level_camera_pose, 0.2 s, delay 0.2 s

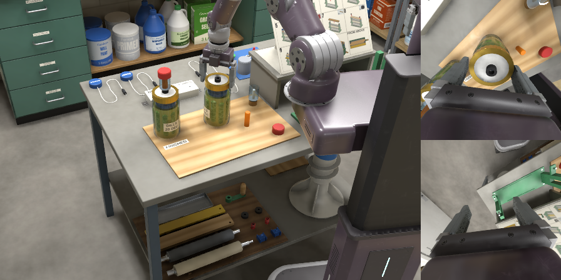R 692 737 1489, 0 100 0, -99 0 -15, 94. L 42 937 1489, 0 100 0, 94 0 -35, 94. Base. Camera 1879, 1 63 78, 100 -2 0
R673684622500600500401500485094 L510734622500600500594500465094 B500500500

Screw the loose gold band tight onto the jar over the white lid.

L511734622500600500594500465071
